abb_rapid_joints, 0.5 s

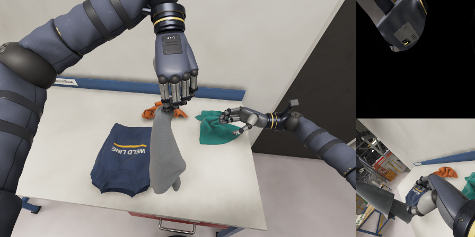R joints 46 46 -60 72 150 -64 -15, 521 -139 1141, -54 82 -17, 83 55 0, 60, tips 15 10 124, 21 84 125, 4 84 125, -13 85 122, -28 87 109. L joints 95 22 -70 88 137 -111 -81, 394 55 1353, -5 -1 -100, 96 26 -5, 0, tips 22 -44 122, 21 -61 127, 4 -52 124, -12 -50 122, -27 -53 110. Torso joints 894. Base. Head 6 49. Camera 128 8 1603, 66 7 -75, 10 -100 0
T_ROB_R: MoveAbsJ [46.2,45.6,-59.6,71.7,150.2,-64.2,-15.5], vmax, fine, tool0;
T_ROB_R: g_MoveTo 59.8;
T_ROB_R: Set_thumb [15.4,9.6,124.1];
T_ROB_R: Set_index [21.5,84.5,125.3];
T_ROB_R: Set_middle [3.5,84.5,125.2];
T_ROB_R: Set_ring [-12.8,84.9,121.5];
T_ROB_R: Set_little [-27.9,87.0,109.0];
T_ROB_L: MoveAbsJ [94.8,21.7,-70.2,88.3,136.8,-110.7,-80.6], vmax, fine, tool0;
T_ROB_L: g_MoveTo 0.0;
T_ROB_L: Set_thumb [22.0,-43.7,122.5];
T_ROB_L: Set_index [21.4,-60.8,126.7];
T_ROB_L: Set_middle [4.0,-52.4,123.9];
T_ROB_L: Set_ring [-12.3,-50.2,121.6];
T_ROB_L: Set_little [-27.4,-52.5,109.6];
Set_torso [894.4];
Set_base [0.0,0.0,0.0];
Set_head [5.7,48.7];

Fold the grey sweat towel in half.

T_ROB_R: g_MoveTo 59.7;
T_ROB_R: Set_thumb [15.5,9.6,124.0];
T_ROB_R: Set_index [21.5,84.7,125.3];
T_ROB_R: Set_middle [3.5,84.7,125.2];
T_ROB_R: Set_ring [-12.7,85.1,121.5];
T_ROB_R: Set_little [-27.8,86.7,108.7];
T_ROB_L: MoveAbsJ [94.9,21.7,-70.2,88.3,136.8,-110.7,-80.6], vmax, fine, tool0;
T_ROB_L: Set_thumb [17.5,-58.0,116.2];
T_ROB_L: Set_index [19.8,-44.7,120.7];
T_ROB_L: Set_middle [4.4,-50.1,122.7];
T_ROB_L: Set_ring [-12.3,-50.4,121.6];
T_ROB_L: Set_little [-27.3,-52.9,109.6];
Set_head [5.6,48.7];
